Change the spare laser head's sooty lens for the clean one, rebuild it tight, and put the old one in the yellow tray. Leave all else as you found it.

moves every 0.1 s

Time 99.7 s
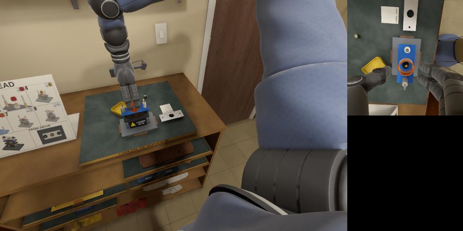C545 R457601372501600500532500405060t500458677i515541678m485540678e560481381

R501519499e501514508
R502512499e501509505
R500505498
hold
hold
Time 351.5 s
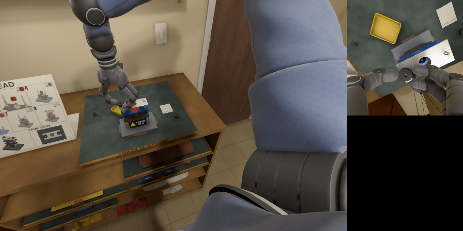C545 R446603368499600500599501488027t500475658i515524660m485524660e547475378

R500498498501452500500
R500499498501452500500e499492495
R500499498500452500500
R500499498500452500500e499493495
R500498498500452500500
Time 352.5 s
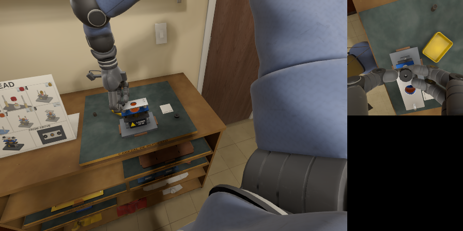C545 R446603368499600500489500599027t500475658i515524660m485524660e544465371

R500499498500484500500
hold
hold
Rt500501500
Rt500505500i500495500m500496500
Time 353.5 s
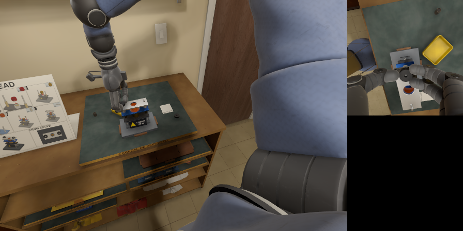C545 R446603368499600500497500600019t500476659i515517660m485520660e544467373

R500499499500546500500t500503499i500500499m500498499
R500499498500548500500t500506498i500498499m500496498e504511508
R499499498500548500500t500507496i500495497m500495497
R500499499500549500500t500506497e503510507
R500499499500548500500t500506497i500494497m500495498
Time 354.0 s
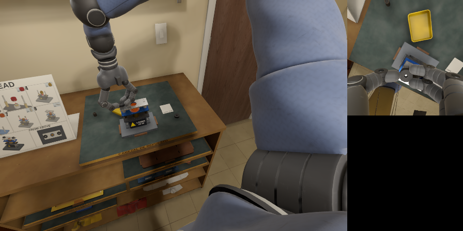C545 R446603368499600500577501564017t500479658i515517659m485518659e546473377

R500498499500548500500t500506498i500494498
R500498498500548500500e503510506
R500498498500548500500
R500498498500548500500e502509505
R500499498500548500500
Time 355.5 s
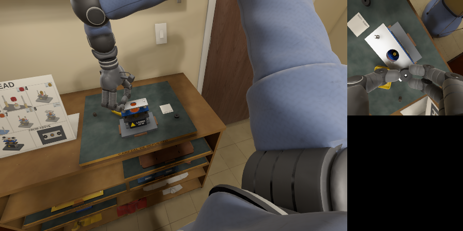C545 R446603368499600500465500406016t500479658i515517659m485517659e549486384

R499499498500548500500e501509504
R499499498500549500500
R500499498500548500500e502509504
R499499498500548500500
R499498498500548500500e502508504
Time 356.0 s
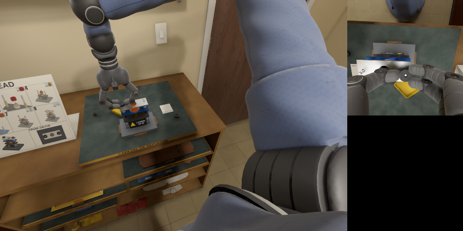C545 R446603368499600500402500478016t500478658i515516659m485517659e549490386

R499499498500548500500
R499499498500548500500e502508504
R499499498500548500500
R499499498500548500500e502508504
R499499498500547500500
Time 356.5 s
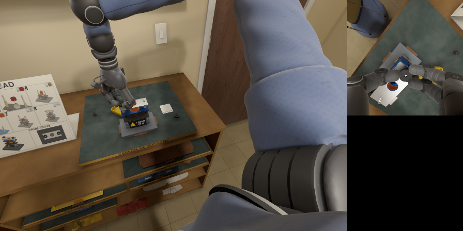C545 R446603368499600500422500563016t500479658i515516659m485517659e549493388

R499499498500532500500
R500499499500513500500
hold
hold
R500498498500499500500t500504498i500497499m500498499e502494498
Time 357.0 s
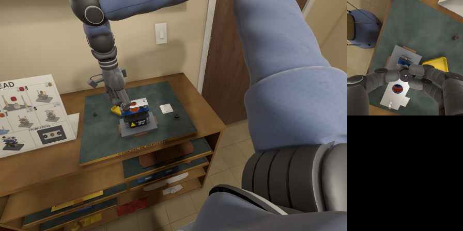C545 R446603368499600500437500577016t500479658i515516659m485517659e550495389

R499498498500498500500t500501500i500499500m500499500e501489495
Rt500499500i500501500m500501500e500489495
R500499499500495500500t500497500i500502500m500503500e501491496
R500499499501479500500t500496500i500504500m500504500e501493497
R500499499501462500500t500496500m500504500
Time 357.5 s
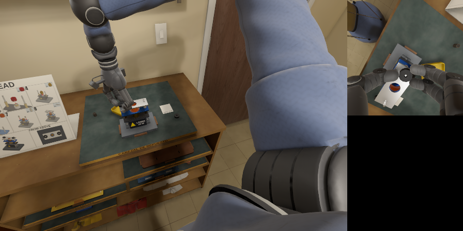C545 R446604368499600500421499561023t500475659i515519660m485521660e549489386

R500498499500453500500t500498500i500504500e502496498
R500498499500452500500i500504500m500502500
R500499499500452500500t500501500e501494497
R500500498500452500500m500501500
R499498498500452500500e500494497
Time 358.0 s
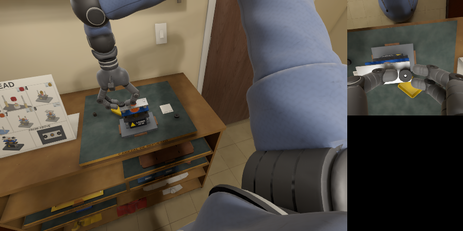C545 R446604368499600500403499475027t500474659i515524660m485523660e549485384

R500498499500453500500
R499498499501453500500m500501500e500494497
R499499499501453500500
R500499499500455500500e499495497
R500499499500455500500e501501500
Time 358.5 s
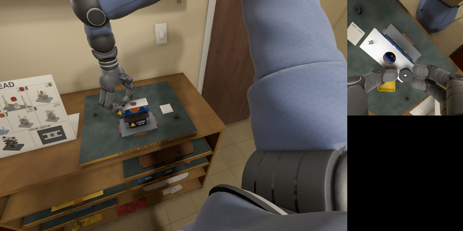C545 R446604368499600500457499410027t500475659i515524660m485524660e548481382

R499498498500454500500
R499499498500453500500
R499498499501452500500e498494497
R499499499501452500500
R499499498500452500500e499493496
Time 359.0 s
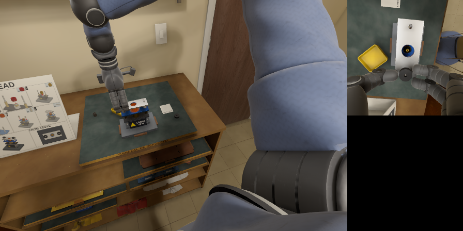C545 R446604368499600500544500410027t500475659i515524660m485524660e548479381

R500499498500452500500
R500498498501453500500
R500498498500453500500e499493496
R499499498500452500500
R499499498500452500500e498493495
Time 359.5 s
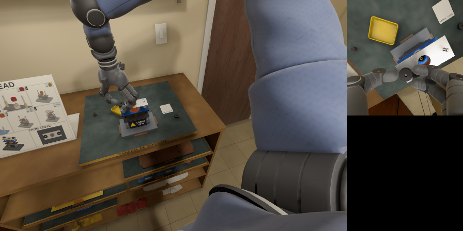C545 R446604368499600500598501479027t500475659i515524660m485524660e546475378

R500499498500452500500
R500498498501452500500
R501499498501453500500e499492495
R500498498500452500500
R499498498500451500500e498492495
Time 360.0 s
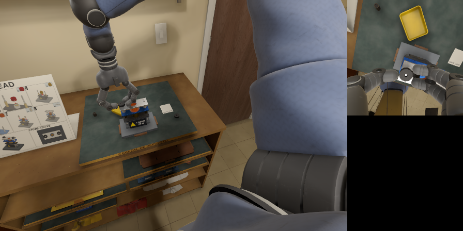C545 R446603368499600500577500563027t500475659i515524660m485524660e545470375

R500499499500452500500
R500499498500452500500e498492495
R501499499500453500500
R500498498500452500500
R500499499500452500500e497492493
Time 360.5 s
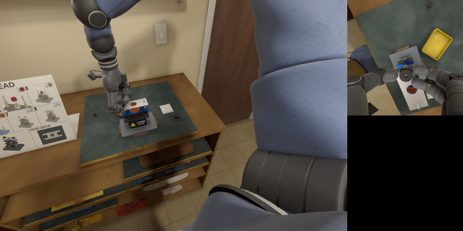C545 R446604368499600500498500600027t500475659i515524660m485524660e544465371

R500499499500465500500
R500498498500484500500
hold
hold
Rt500501500i500499500m500499500
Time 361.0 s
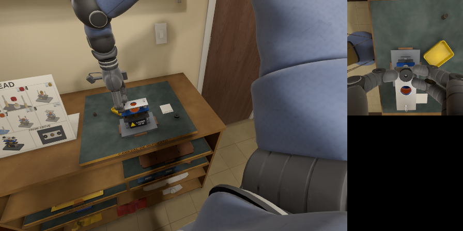C545 R446604368499600500475500597027t500475659i515524660m485524660e543463369

Rt500505500i500495500m500495500e502506505
R499498498501501500500e503510508
R500499499501502500500t500504500i500495500m500495500
R500499499500505500500t500498500i500495500m500495500
R499498499500521500500i500495500m500501500
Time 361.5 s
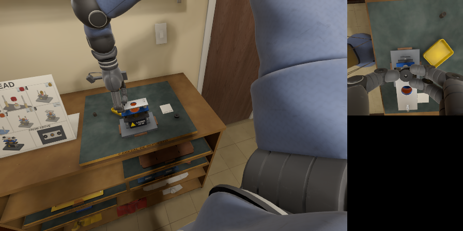C545 R446603368499600500479500598018t500478659i515518660m485519660e544465371

R499499499500538500500t500500499i500500499m500500499
R500499498500547500500t500504498i500499498m500498498e503511508
R500499498500548500500t500507497i500497498m500495498
R500498499500548500500i500496498m500495498e503510507
R500498499500548500500t500506497i500495498m500494498
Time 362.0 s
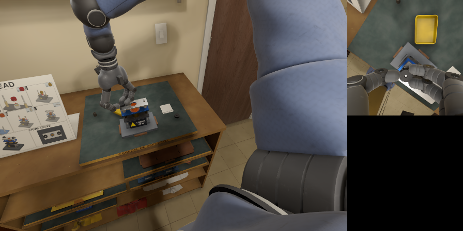C545 R446603368499600500564501577016t500479658i515516659m485518659e545470375

R500498498500548500500i500495498
R500498499500548500500e503510507
R500498499500548500500
R500498498501548500500e502509506
R500498498500547500500
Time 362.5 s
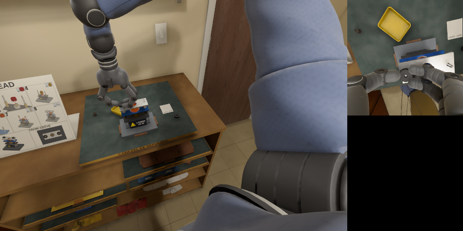C545 R446604368499600500600501497015t500479658i515516659m485517659e547475378

R500498498500548500500e503510506
R500498498500549500500
R500498498500548500500e502509505
R500498498500547500500
R500498498500548500500
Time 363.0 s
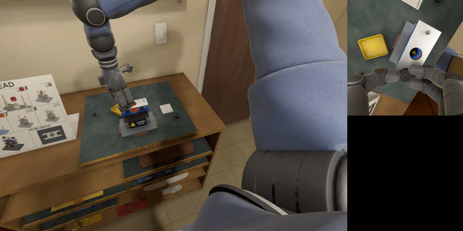C545 R446604368499600500559500420015t500478658i515516659m485517659e548479381

R499498498500548500500e502509505
R500498498500548500500
R499498498501548500500e501508505
R499498498500548500500
R499498498500548500500e502509505
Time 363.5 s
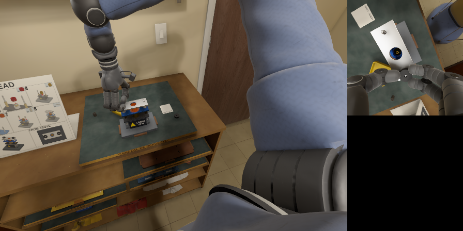C545 R446604368499600500482500402015t500478658i515516659m485517659e549484383

R499498498500547500500
R499498498500548500500e502508504
R499498498500548500500
R499498498500548500500e502508504
R499499498500548500500
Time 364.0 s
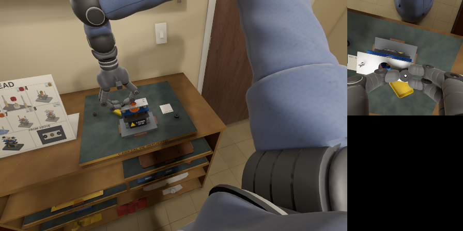C545 R446604368499600500408499461015t500478658i515516659m485517659e549488385

R499498498500548500500e503509505
R499498498500548500500
R499498498500548500500e502508504
R499498498500548500500
R499498498500548500500e502508504
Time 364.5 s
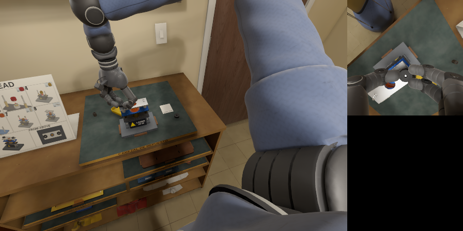C545 R446604368499600500412499548015t500478658i515516659m485517659e549492387

R499498499500547500500
R500498499500532500500e502505502
R500498499500513500500
hold
hold
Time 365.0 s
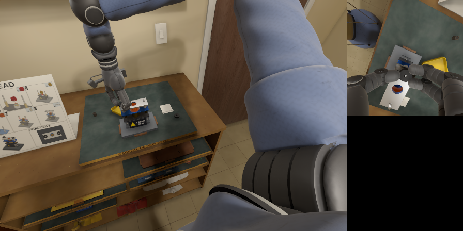C545 R446604368499600500437499577015t500478658i515516659m485517659e549493388

R500498498500499500500t500506498i500497499e502497499
Rt500502499i500499499m500498499e501492497
R500498499500498500500t500499500i500501500m500501500e501491496
R500498499500495500500t500498500i500502500m500502500e501491495
R500499499500479500500t500497500i500503500m500503500e501492496
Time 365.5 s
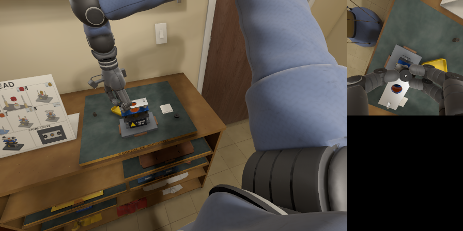C545 R446604368499600500431500572019t500477658i515518660m485519660e549489386

R500499499500462500500t500496500i500504500m500504500
R500499499500453500500m500504500e501495498
R500499499500452500500t500499500i500504500m500503500
R499498498501452500500m500502500e501494497
R500499498501452500500i500503500
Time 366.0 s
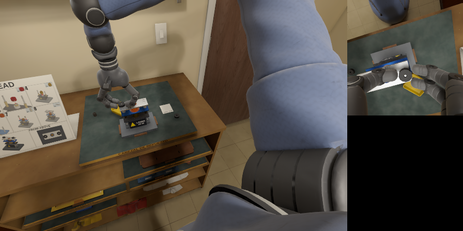C545 R446604368499600500400499502026t500474658i515522660m485523660e549485384

R500498499500453500500m500501500e501494497
R499498499500452500500
R499499499500452500500
R500499499500454500500
R500498499500455500500
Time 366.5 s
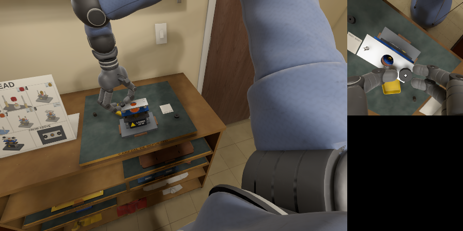C545 R446604368499600500442499418027t500474658i515524660m485524660e549482382

R499498498501455500500
R499499498501454500500
R499499498500453500500e498494496
R499499499500453500500
R499498499501452500500
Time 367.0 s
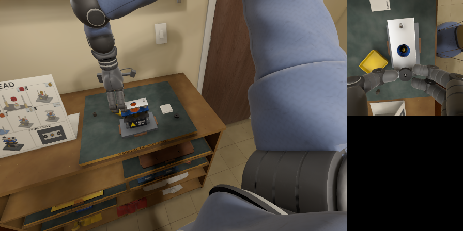C545 R446604368499600500527500404027t500474658i515524660m485524660e548479380

R500498499501452500500e498493496
R500499498500452500500
R499499498500453500500e498493495
R500499498500452500500
R500498498501452500500
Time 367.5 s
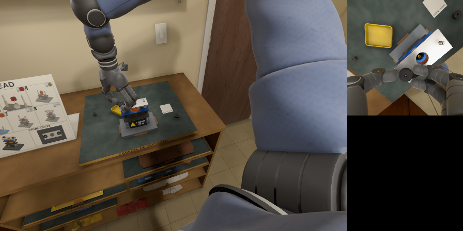C545 R446604368499600500588501453027t500474658i515524660m485524660e546474378

R499498498501452500500e498492495
R500499498500452500500
R500499498500452500500e498493495
R500499498500453500500
R500498498500452500500e497492494
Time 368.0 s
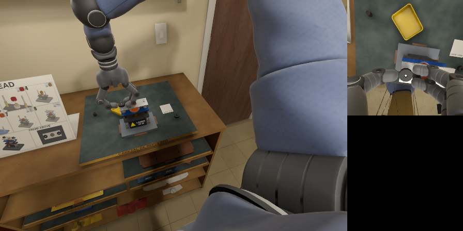C545 R446604368499600500587501548027t500474658i515524660m485524660e545469374

R500498498500452500500
R500498499501452500500
R500499498501452500500e497492494
R500499498500452500500
R500499498500452500500e497492494
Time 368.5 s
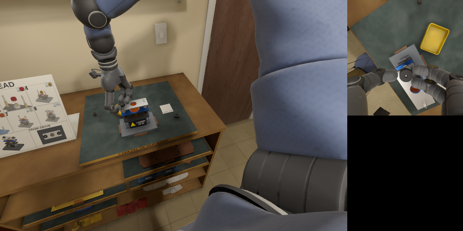C545 R446604368499600500515500599027t500474658i515524660m485524660e543464371

R500498499500453500500
R501498499500465500500
R500499499500484500500
hold
hold
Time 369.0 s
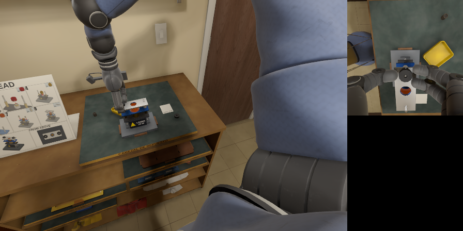C545 R446604368499600500475500597027t500474658i515524660m485524660e542462368

Rt500501500i500499500
Rt500506500i500495500m500495500
R500498498500501500500e503508506
R500498498500502500500i500495500e503509507
R500499499500505500500t500498500i500495500m500499500
R499499499500521500500i500495500m500501500
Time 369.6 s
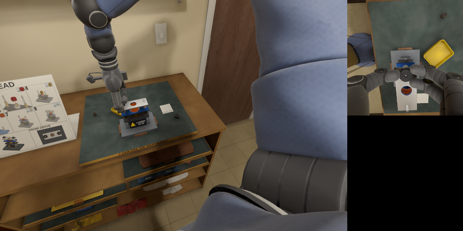C545 R446604368499600500479500598019t500478659i515518660m485520660e543464370

R499499499500538500500t500500499i500501500m500499500
R500499498500546500500t500503499i500499499m500498499e502510507
R500499498500548500500t500506497i500498498m500495498
R500498498500548500500t500507497i500495498m500495498
R500498499500548500500e502511507
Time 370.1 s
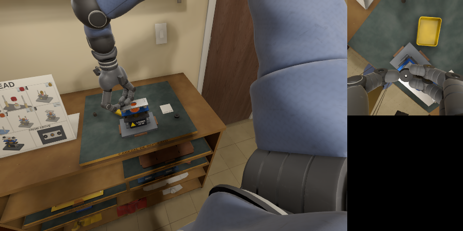C545 R446604368499600500557501582017t500479658i515517660m485518659e545469374

R500498499500548500500t500506498i500494498m500495499
R499498498501548500500
R500498498500548500500m500495498e502510507
R500498498500548500500
R500498498500547500500
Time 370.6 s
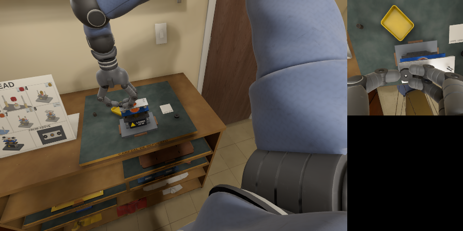C545 R446604368499600500600501506016t500479658i515517660m485518660e546473377

R500498498500548500500e503510506
R500498498500548500500
R500498498500548500500
R500498498500547500500e502509506
R500498498500548500500
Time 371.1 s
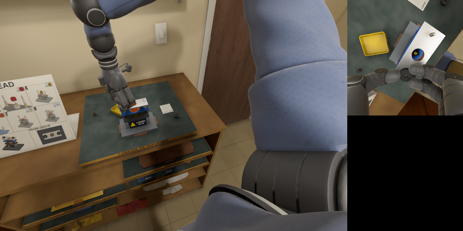C545 R446604368499600500567501425016t500479658i515516660m485517660e548478380

R500498497500548500500e501509505
R500498498500548500500
R500498498500549500500e502510505
R500498497500549500500
R499498497500548500500e501508504
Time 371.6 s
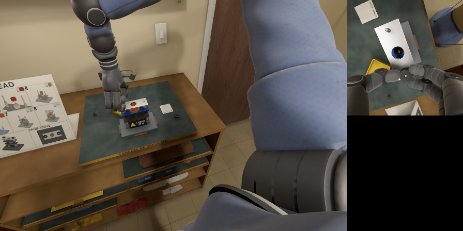C545 R446604368499600500482500402016t500478659i515516660m485517660e549483382

R499498498500547500500
R499498498500548500500
R499498498500548500500e501509505
R499498498500548500500
R499498497500549500500e501508504
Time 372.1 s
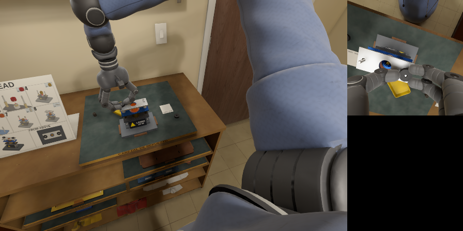C545 R446604368499600500412500453016t500478659i515516660m485517660e549487385

R499498498500548500500
R499498498500548500500e502508504
R499498498500548500500
R499498498500548500500e502508504
R499498499500549500500
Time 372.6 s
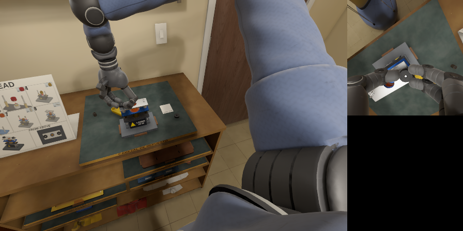C545 R446604367500600500408500540016t500479659i515515660m485519660e549490386

R500498500500548500500e503508504
R500499499500532501500
R500498499500513500500
R500498499500503500500
hold
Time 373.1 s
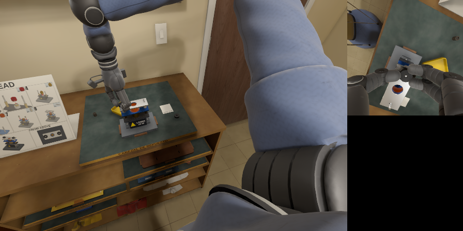C545 R446604367500600500436500577014t500479658i515514659m485518660e549492387

Ri500498499
Rt500502499i500499499m500498499e501497498
Rt500499500i500501500m500501500e501492496
R500497499t500498500i500502500m500502500e501491495
R500497500t500497500i500504500m500503500e501491495
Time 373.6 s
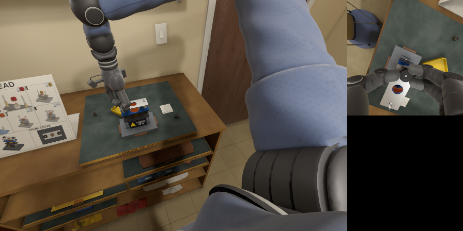C545 R446603367499600500436500577017t500478658i515515660m485520660e549489386

R500491500t500496500i500505500m500504500e503491495
R501483499500499500500t500493501i500511500m500506500e504490495
R507480500500485500500t500496500m500504500e512491495
R514479503501466501500t500499500i500506500e522491494
R523485505501457501500e529493494
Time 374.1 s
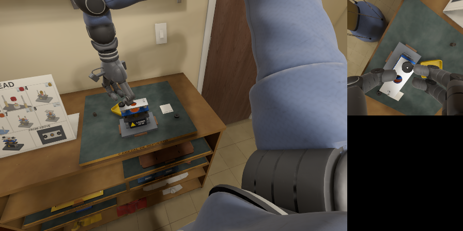C545 R448597368499600500425499566031t500472659i515525660m485526660e555483382

R529491507501456500500e533497495
R533497510500457500500e537503496
R535501511500458500500e540507497
R536503511500459500500e540509497
R537506510500460500500e539511497
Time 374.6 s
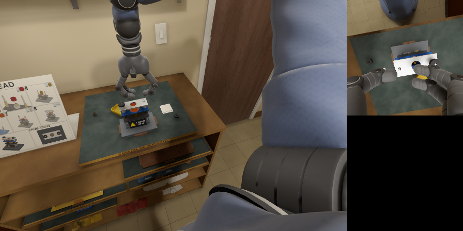C545 R467595374497600500401497483031t500473659i515526660m485526660e574483379

R537508510500460500500e539513497
R537511511500460500500e538515496
R537514511500460500500e536517496
R536517511500460500500e534518496
R535519510500460500500
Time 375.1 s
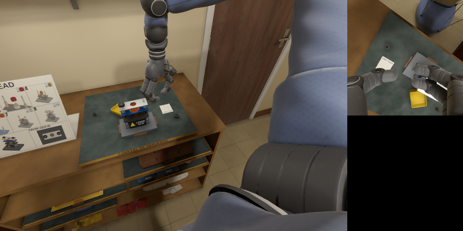C545 R487603381497600497439495421031t500473659i515526660m485526660e595491377

R534522509500460500500
R531527509500460500500
R528532509500460499500
R522537506500461499500
R515542504500463500500
